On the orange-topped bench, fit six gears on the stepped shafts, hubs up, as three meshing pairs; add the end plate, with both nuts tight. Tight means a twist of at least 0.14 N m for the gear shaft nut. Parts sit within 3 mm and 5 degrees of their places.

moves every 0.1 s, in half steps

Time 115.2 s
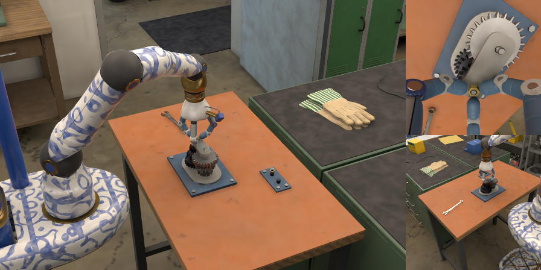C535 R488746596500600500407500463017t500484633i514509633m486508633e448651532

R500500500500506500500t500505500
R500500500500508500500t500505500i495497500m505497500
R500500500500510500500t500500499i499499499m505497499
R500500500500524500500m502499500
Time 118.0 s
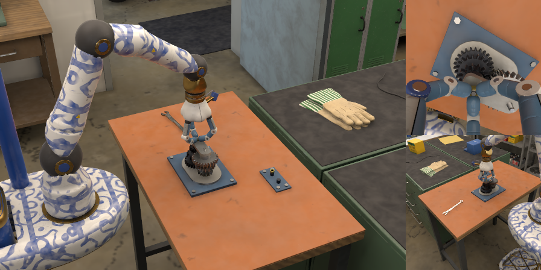C535 R488746595499600500526500403008t500488632i511507633m490506632e430642556

R500500500500606500500
R500500500500568498500
hold
R500500500500504500500t500504498i494495496m507496494
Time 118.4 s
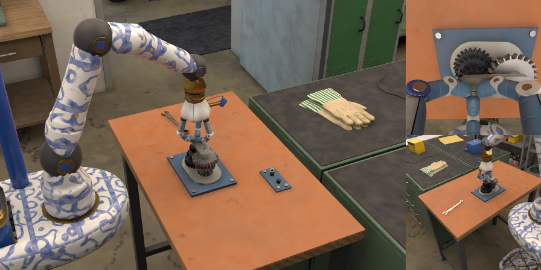C535 R488747595500600500485500401008t500488632i511507633m490505632e429642557

Ri495496497m506496495
hold
R500500500500498500500t500503499i496497498m505497497
R500500500500496500500t500501499i499499499m502499499
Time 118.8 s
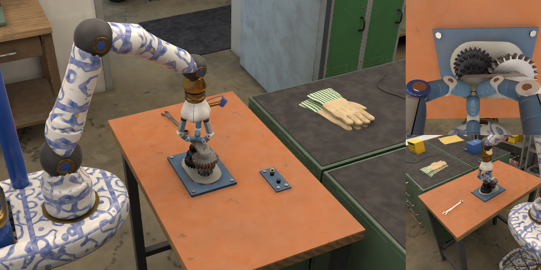C535 R488746595500600500486500401008t500488633i511507633m490505632e429642557

R500500500500494500500t500499500i500500499m499500500
R500500500500494500500i501500500m499501500
R500500500500490500500t500498500i501501500m498501500
R498500500500476500500t500498500i502501500
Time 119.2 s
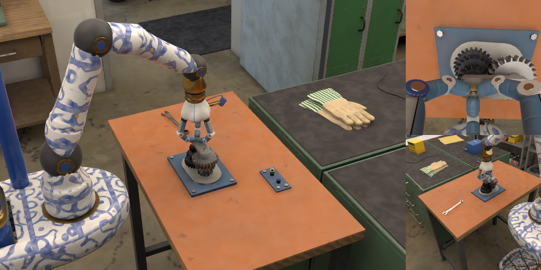C535 R488746595500600500493500400012t500486633i512508633m488506633e429642557

R498500500500456500500t500496499i504502499m497502499
R500500500500426500500
R502500500498400500500i502501500m497502500
R500500500498388500500
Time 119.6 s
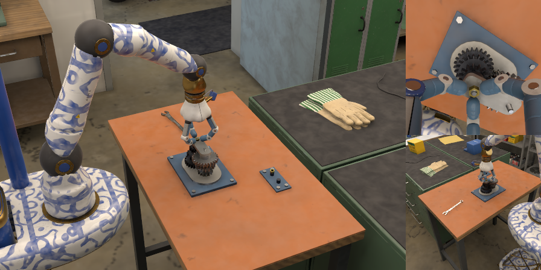C535 R488747595500600500549500413019t500482632i516509633m485508632e430642556

R500500500500386500500
R500500500500388500500t500500501e512502481
R500500500500386500500
R500498500500386500500
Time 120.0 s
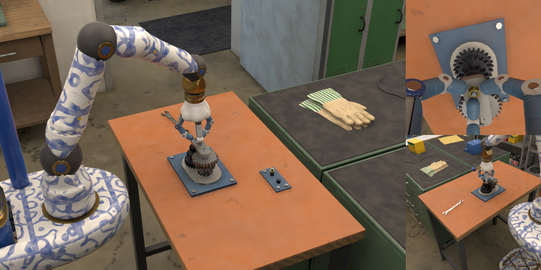C535 R488747595500600500598500478020t500482633i516509633m485509632e431642553

R500498500500386500500
R500500500498386500500
R500500500498386502500
R500500502500386502500
